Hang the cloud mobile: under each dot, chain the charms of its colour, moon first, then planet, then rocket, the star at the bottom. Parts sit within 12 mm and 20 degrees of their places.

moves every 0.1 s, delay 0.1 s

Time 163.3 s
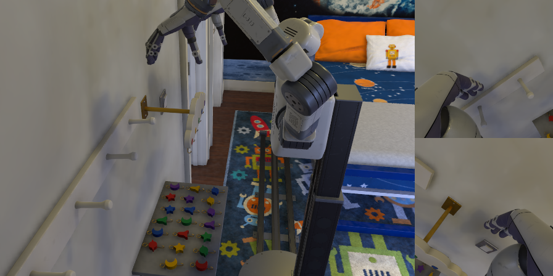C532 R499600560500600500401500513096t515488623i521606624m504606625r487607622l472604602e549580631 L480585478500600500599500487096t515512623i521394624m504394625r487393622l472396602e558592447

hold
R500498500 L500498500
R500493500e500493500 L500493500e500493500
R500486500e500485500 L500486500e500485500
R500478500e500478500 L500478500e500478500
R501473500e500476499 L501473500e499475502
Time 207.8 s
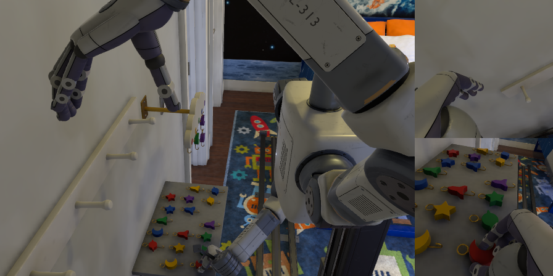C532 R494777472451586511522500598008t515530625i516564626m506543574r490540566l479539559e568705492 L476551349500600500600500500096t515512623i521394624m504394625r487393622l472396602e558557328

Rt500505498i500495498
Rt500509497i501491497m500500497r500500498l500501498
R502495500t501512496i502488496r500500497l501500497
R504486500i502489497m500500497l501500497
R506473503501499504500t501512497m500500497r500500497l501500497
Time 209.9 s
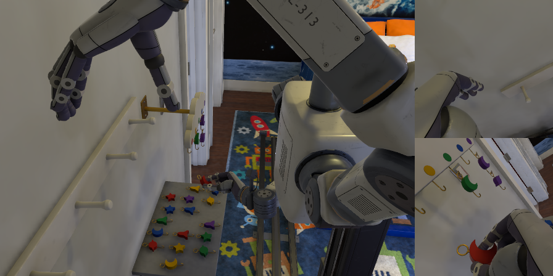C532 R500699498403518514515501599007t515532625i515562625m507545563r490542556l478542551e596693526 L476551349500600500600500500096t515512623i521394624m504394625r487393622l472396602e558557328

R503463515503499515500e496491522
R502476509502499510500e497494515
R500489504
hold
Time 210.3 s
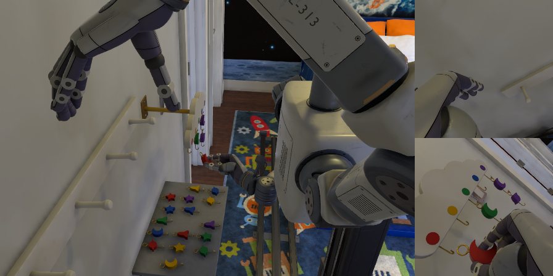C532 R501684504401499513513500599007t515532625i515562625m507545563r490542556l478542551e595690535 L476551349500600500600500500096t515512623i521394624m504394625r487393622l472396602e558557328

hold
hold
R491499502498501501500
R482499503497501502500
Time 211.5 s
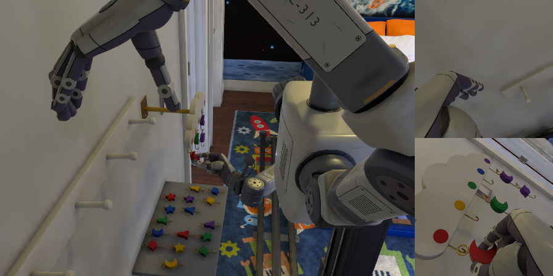C532 R491684506402488514514503599007t515532625i515562625m507545563r490542556l478542551e588694533 L476551349500600500600500500096t515512623i521394624m504394625r487393622l472396602e558557328

R493509501502500517500
R494507501502500516500e484506498
R496503500502500511500e487504499
R499501500501500505500
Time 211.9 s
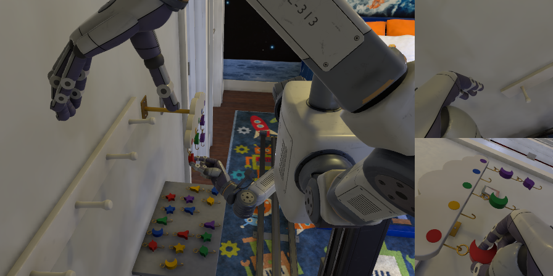C532 R488686506407466513513504599007t515532625i515562625m507545563r490542556l478542551e583695532 L476551349500600500600500500096t515512623i521394624m504394625r487393622l472396602e558557328

R500500500
hold
hold
Rt501506498i501494498
R501500500t499500500i500499500
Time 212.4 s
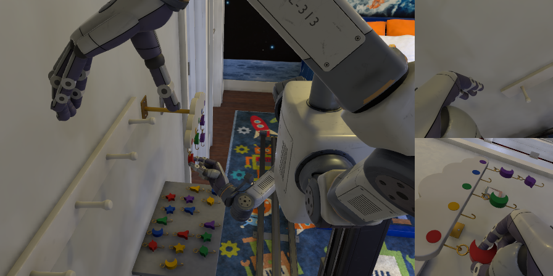C532 R488687506409462513513503599007t515532625i515562625m507545563r490542556l478542551e582696532 L476551349500600500600500500096t515512623i521394624m504394625r487393622l472396602e558557328

R502500500t500498500i500502500
R505501499t500496500i500504500
R515503497500500497500t501489500i500510500m500500502r500499502l500499501
R524508494499500493500t501486500i500514500m500497504r500497503l501498505
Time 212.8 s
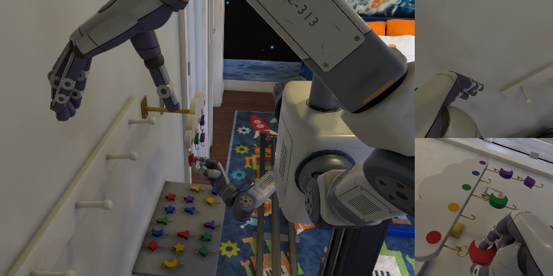C532 R489687506408462513513503599011t515529625i515565625m507545563r490542556l478542551e582696532 L476551349500600500600500500096t515512623i521394624m504394625r487393622l472396602e558557328

R522518490499499486500t500489500i500510500m500498508r500499506l500499504
R512529486499498482500t500495500m500499507r500499504l501498504
R500538484499497479500m500501506r500500503l500499504
R491541484499497478500m500501504r500500502l501499504e500505488
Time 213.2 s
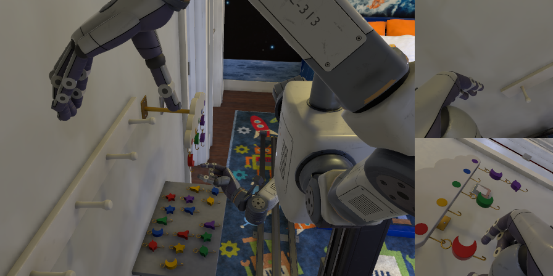C532 R496695502403480512511502599028t515516625i515577625m507543570r490540562l478539556e589694531 L477550349500600500600500500096t515512623i521394624m504394625r487393622l472396602e558557328

R487542484500497478500r500500502e495507487
R486542483500497478500r500500502e494508485
R487543483499497478500m500500501r500500502l500500501e494508483
R487542484499497478500r500500502e492508483
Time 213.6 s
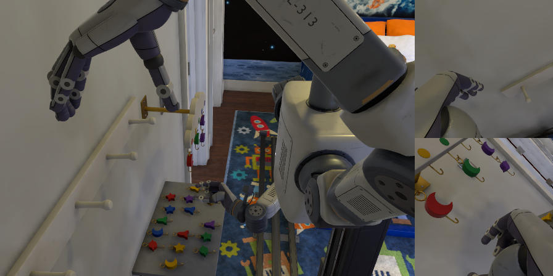C532 R491713495401509508508500600029t515516625i515577625m507543574r490540564l479539559e589696526 L476551349500600500600500500096t515512623i521394624m504394625r487393622l472396602e558557328

R487541484499497478500e491508483
R486541484500497478500e489509482
R485542483499497477500e487510480
R485542484499497477500e485509480
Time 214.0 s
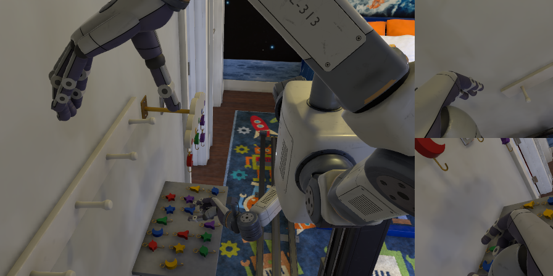C532 R486730489407536504504498600029t515516625i515577625m507543574r490540566l479539560e586699519 L476551349500600500600500500096t515512623i521394624m504394625r487393622l472396602e558557328

R485542484499497478500e482509480
R486542484500497478500e480508479
R485542483500497478500e477508478
R485542484499497478500e475507477
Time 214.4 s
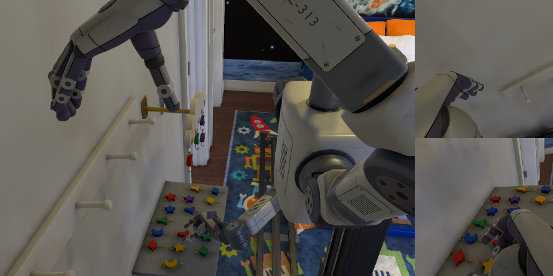C532 R481748482422562501500498600029t515516625i515577625m507543574r490540566l479539560e579703511 L476551349500600500600500500096t515512623i521394624m504394625r487393622l472396602e558557328

R484542484499497478500e473507477
R485541484499497479500e471505476
R487535486499498482500e473503479
R491525491500499486500
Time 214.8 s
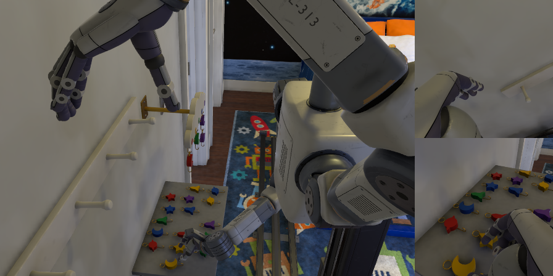C532 R476765476442581498496499600029t515516625i515577625m507543574r490540566l479539560e569705502 L476551349500600500600500500096t515512623i521394624m504394625r487393622l472396602e558557328

R496514495500499492500
hold
hold
hold
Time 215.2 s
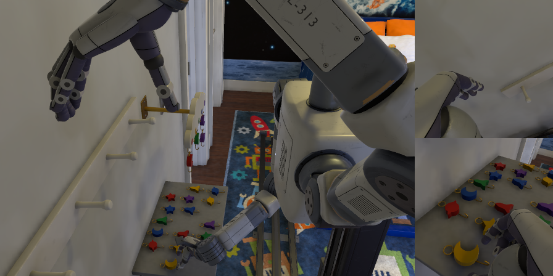C532 R475770474450587497495500600029t515516625i515577625m507543574r490540566l479539560e563706498 L476551349500600500600500500096t515512623i521394624m504394625r487393622l472396602e558557328

hold
R490505501t500506500i500495500
R481510500
R478515500t500506500i500495500
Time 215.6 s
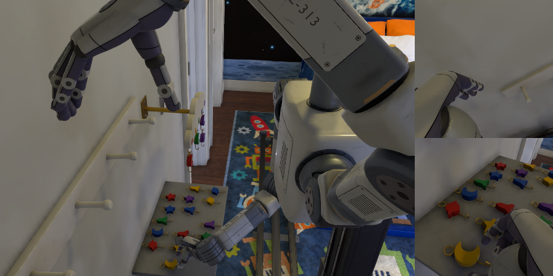C532 R473771474450586498495500600025t515519625i515575625m507543574r490540566l479539560e563706497 L476551349500600500600500500096t515512623i521394624m504394625r487393622l472396602e558557328

R485516499t500505500i500495500
R492513500t500505500i500495500
R497507500t500505500i500495500
Rt500506500i500495500
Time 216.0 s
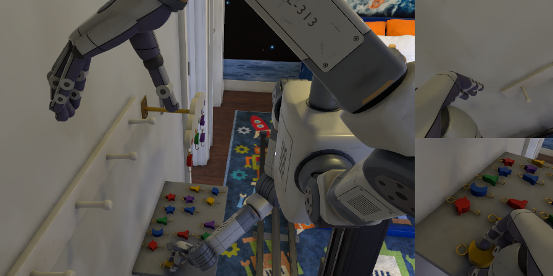C532 R468776474450587498495500600016t515525625i515569625m507543574r490540566l479539560e556705494 L476551349500600500600500500096t515512623i521394624m504394625r487393622l472396602e558557328

Rt500506500i500495500
Rt500505500i500495500
Rt499506500i500495500
Rt500503499i500498499
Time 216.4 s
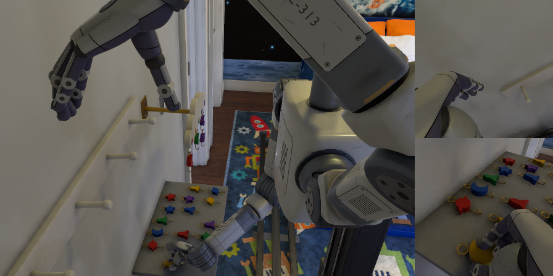C532 R467776474450586497495500600008t516531625i515564626m507543574r490540566l479539560e555705494 L476551349500600500600500500096t515512623i521394624m504394625r487393622l472396602e558557328

Rt500507498i501494498m500500499r500500499l500500499
Rt501511496i502490496m500500497r500500497l501500497
R502495500t501512496i502488496
R505486501m500500497r500500497
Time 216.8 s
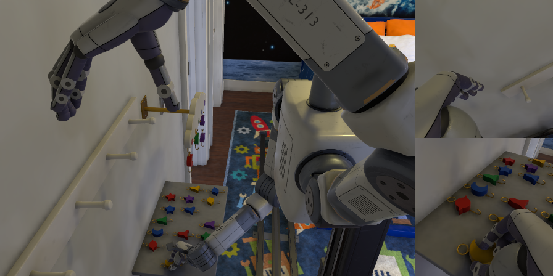C532 R468777474450587497495500600006t515532624i516563625m507543572r490540564l479539558e555705494 L476551349500600500600500500096t515512623i521394624m504394625r487393622l472396602e558557328

R511474505500500503500m500500497r500500497l501501497e519501515
R518462512500501508500i501489497m500500497e530501524
R525455519501502513500m500500497r500500497e539498530
R529452523501503516500m500500497r500500497l500500498e542495532
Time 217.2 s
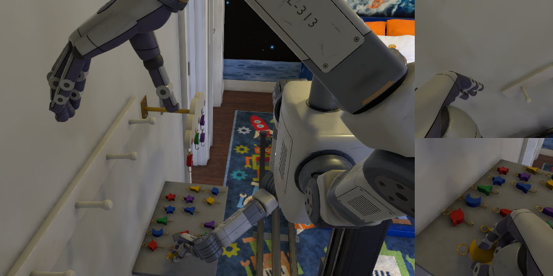C532 R471768476447585497495500600006t515533624i516563625m507543569r490540561l479540555e562706499 L476551348500600500600500500096t515512623i521394624m504394625r487393622l472396602e558557328

R529453524501503517500
R529454524501503517500m500500497r500501498l500500498
R528454524501503518500
R528454524501503518500
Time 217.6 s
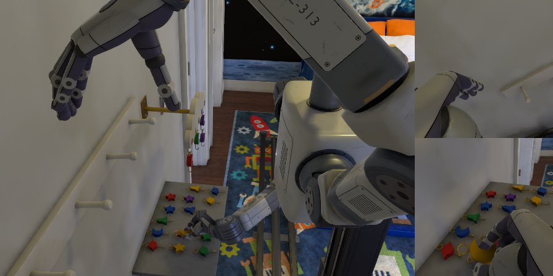C532 R483747486428570501499498600006t515533624i515563625m507544566r491540558l479540552e577703511 L476551349500600500600500500096t515512623i521394624m504394625r487393622l472396602e558557328

R528454525501502518500i502488497m500501498r499501499l500501499
R528454525501503518500e529481532
R528454525501503518500e526479532
R527455525501503518500r500501499l500501499e524478530
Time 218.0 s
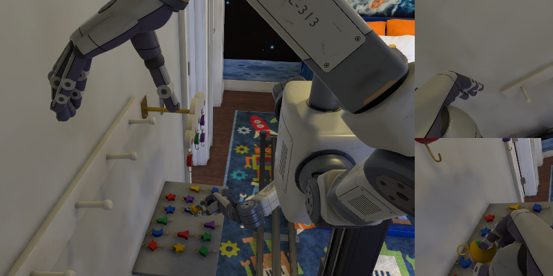C532 R493729496414552504503498600006t515533624i515563625m507544563r490541557l479541552e590697523 L476551349500600500600500500096t515512623i521394624m504394625r487393622l472396602e558557328

R527454525501503518500e524476529
R526454525501503518500e521475528
R521454526501503518500e516475527
R514453528501503518500e510477527
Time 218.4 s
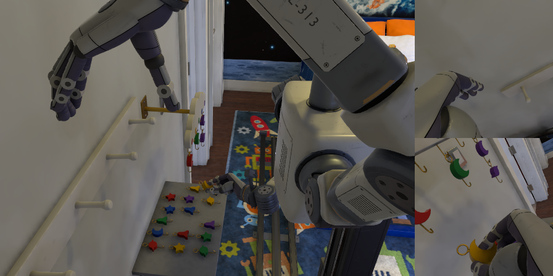C532 R503710505405531507507498600006t515533624i515563625m507545563r490542556l478542551e599688534 L476551349500600500600500500096t515512623i521394624m504394625r487393622l472396602e558557328

R505452530501503519500e503480526
R498452530501503519500e497483525
R494457528501503517500
R495466522501503513500
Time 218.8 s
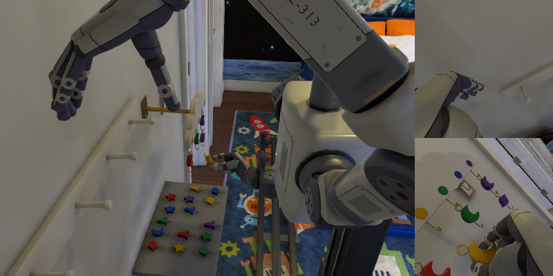C532 R504693515401510510510500599006t515533624i515563625m507545563r490542556l478542551e601679545 L476551349500600500600500500096t515512623i521394624m504394625r487393622l472396602e558557328

R497478514501502509500
R499489506
hold
hold
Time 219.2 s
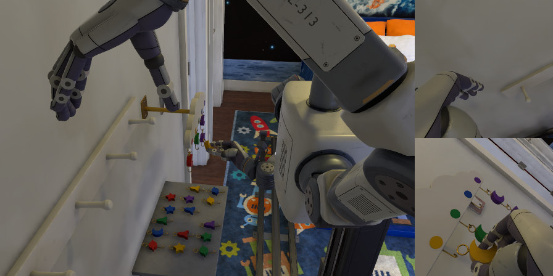C532 R503683522401497513513500599006t515533624i515563625m507545563r490542556l478542551e600676549 L476551349500600500600500500096t515512623i521394624m504394625r487393622l472396602e558557328

hold
hold
hold
R490500501498502501500
R481499502497503501500
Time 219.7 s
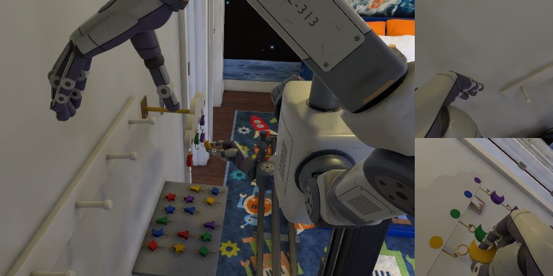C532 R503683522401497513513500599006t515533624i515563625m507545563r490542556l478542551e600676549 L476551349500600500600500500096t515512623i521394624m504394625r487393622l472396602e558557328

R478498503
R482499502499501500500
R487501502
R492502501500500501500
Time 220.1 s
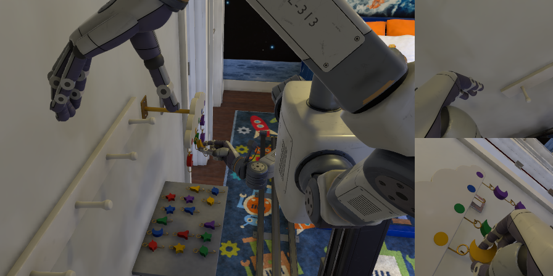C532 R495682523401496516516503599006t515533624i515563625m507545563r490542556l478542551e596681546 L476551349500600500600500500096t515512623i521394624m504394625r487393622l472396602e558557328

R495506501501500506500
R495509501502500512500
R494511501502500516500
R493510500502500517500e488509495
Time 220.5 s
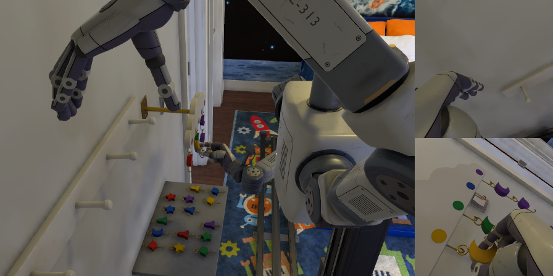C532 R493684523402486516516503599006t515533624i515563625m507545563r490542556l478542551e593684545 L477550349500600500600500500096t515512623i521394624m504394625r487393622l472396602e558557328

R493509500502500517500
R494507501503500516500
R496505501502500511500
hold
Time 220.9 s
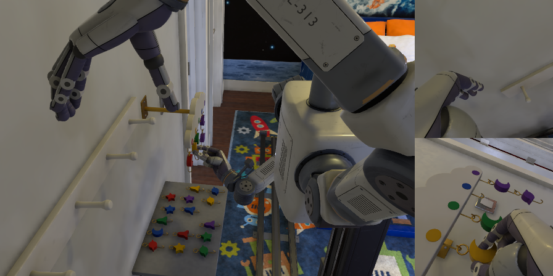C532 R490687523408464515515503599006t515533624i515563625m507545563r490542556l478542551e589687542 L476551349500600500600500500096t515512623i521394624m504394625r487393622l472396602e558557328

hold
hold
R501500500t501505499i501494499
R501500500t500499500i500499500
R502500500t500498500i500502500
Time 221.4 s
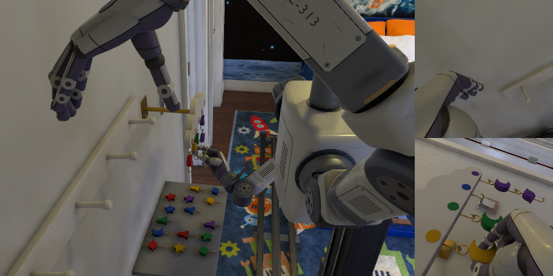C532 R490687523409462515515504599006t515533624i516563626m507545563r490542556l478542551e588688542 L476551349500600500600500500096t515512623i521394624m504394625r487393622l472396602e558557328

R505501499t500496500i500504500
R513506497500500498500t500490500i500511500m500500502r500499502l500499501
R521514495499500495500t500486500i500513500m500500506r500497503l500498505
R523525492498500488500t500489500i500509500m500498507r500499506l500499504
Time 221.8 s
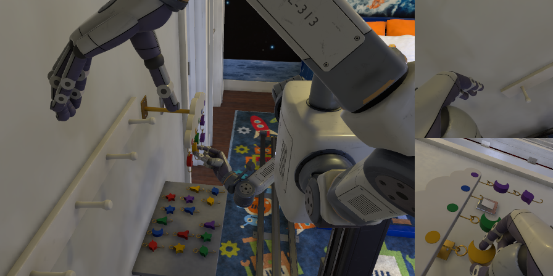C532 R492688523408463515515503599014t515528624i516568626m507545563r490542556l478541551e589688542 L476551349500600500600500500096t515512623i521394624m504394625r487393622l472396602e558557328

R520535490498499482500m499499507r500499504l500499503
R513540490498499479500m499500505r500500503l501499504e512497496
R506541490497499478500r500500502l501499504
R495541492497499478500m500500502r500500502l501500504
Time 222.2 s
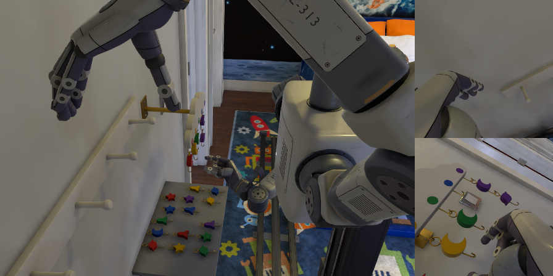C532 R500700520403483515515503599028t515517624i516577626m506543572r490540562l478539556e596685540 L476551349500600500600500500096t515512623i521394624m504394625r487393622l472396602e558557328

R485541493497499478500r500500502
R476540495498499478500m500500501r500500502
R471540496497499478500r500500502e481515489
R468540496497499478500e477516490
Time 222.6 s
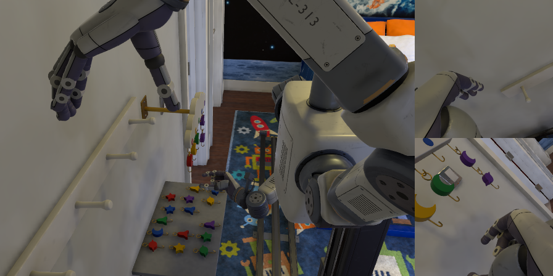C532 R497715517401508514514502599029t515516624i516577626m506543574r490540564l479539559e595689536 L476551349500600500600500500096t515512623i521394624m504394625r487393622l472396602e558557328

R467540496497499478500e474516488
R467540496497499477500e473516486
R467540496497499477500e470516485
R467541496497499477500e467515485
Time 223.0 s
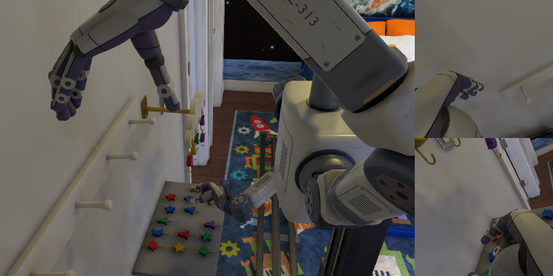C532 R484734515409539512514501599029t515516624i516577626m506544574r490540566l479539560e585695532 L476551349500600500600500500096t515512623i521394624m504394625r487393622l472396602e558557328

R467541496498499478500e464514484
R467541496498499478500
R467541496497499478500
R467540496497499478500
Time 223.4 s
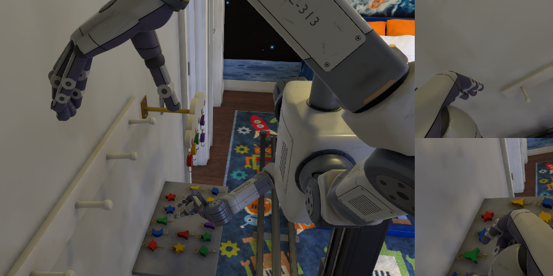C532 R471751513424564510513500599029t515516624i516577626m506544574r490540566l479539560e572701525 L476551349500600500600500500096t515512623i521394624m504394625r487393622l472396602e558557328

R467539496497499478500
R472533497498499481500
R480524498498499486500
R489514499
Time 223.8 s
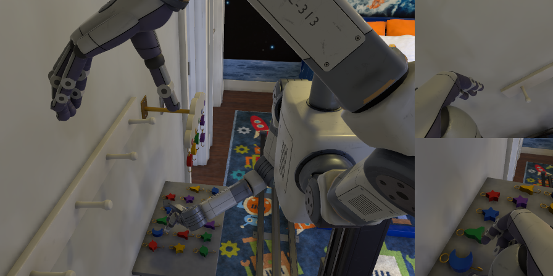C532 R461765512442582507512500599029t515516624i516577626m506544574r490540566l479539560e555703517 L476551349500600500600500500096t515512623i521394624m504394625r487393622l472396602e558557328

hold
hold
R501499500500500500500
hold
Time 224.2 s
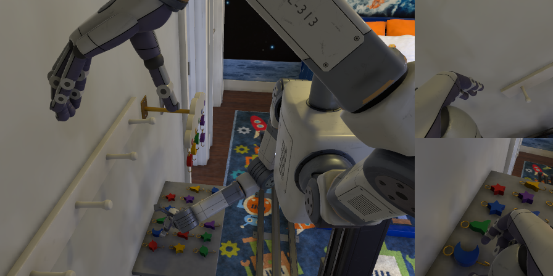C532 R457770511450587505511500599029t515516624i516577626m506544574r490540566l479539560e550703514 L476551349500600500600500500096t515512623i521394624m504394625r487393622l472396602e558557328

R495503501t500505500i500494500
R485507502
R480512503t500505500i500494500
R483516502t500504500i500493500
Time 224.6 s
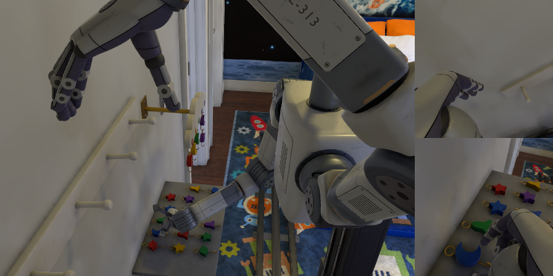C532 R455771512450587505511500599024t515520625i516573626m506544574r490540566l479539560e548703514 L476551349500600500600500500096t515512623i521394624m504394625r487393622l472396602e558557328

R490515501t499504500i499493500
R495510500t500504500i500493500
Rt500505500i500493500
R500501500t500505500i500492500
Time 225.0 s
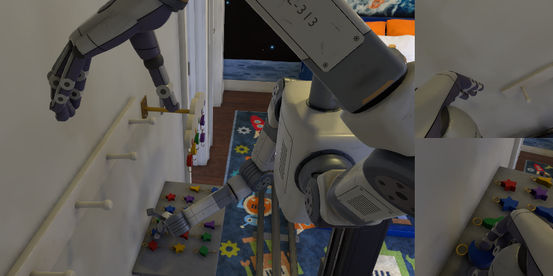C532 R450776512450587505511500599015t515524625i515565626m506544574r490540566l479539560e543703510 L476551349500600500600500500096t515512623i521394624m504394625r487393622l472396602e558557328

Rt500505500i501492500
Rt500502500
Rt500505499i501494498
Rt501510497i502490496m500500497r500501498l500500498
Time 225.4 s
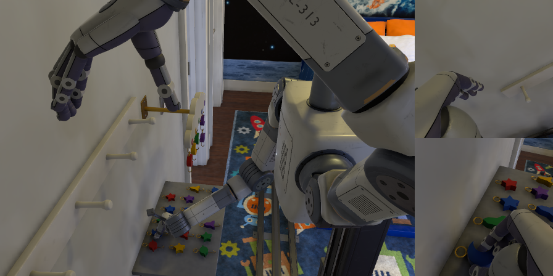C532 R450776512450587505511500599010t515527625i516559627m506544574r490540566l479539560e542702510 L476551349500600500600500500096t515512623i521394624m504394625r487393622l472396602e558557328

Rt501514496i502488495r500500497
R500499500m500500497l501500497
R503491500t501512497m500500497r500500497
R508481502500500502500m500500497r500500497l501501497
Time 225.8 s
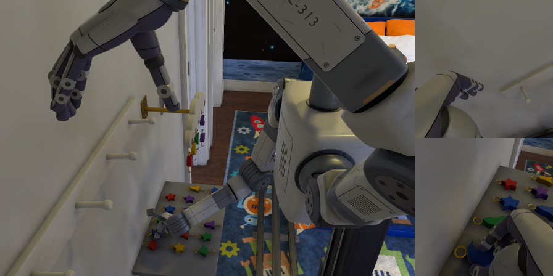C532 R450777512450587505511500599008t515528624i517559626m506544571r490540563l479539558e542703510 L476551349500600500600500500096t515512623i521394624m504394625r487393622l472396602e558557328

R520470509501500507500m500500497
R531464517502501513500m500500497r500500497l500500498
R539462523503501518500m500500497l500500498
R540464525503500520500
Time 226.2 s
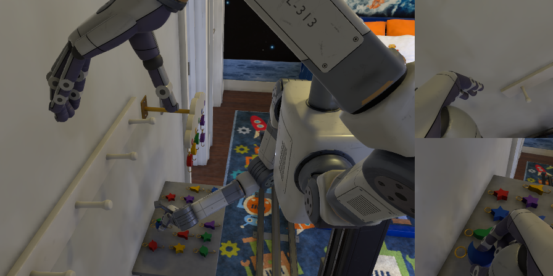C532 R456767515444582506511500599008t515528624i517558626m506544568r490540560l479540555e554703517 L476551348500600500600500500096t515512623i521394624m504394625r487393622l472396602e558557328

R541466527503500521500t502512497m500500497r500501498l500500498e555485536
R541466527503500522500e552480535
R540466527503500522500
R540466527503500521500m500501498r499501499l500501499
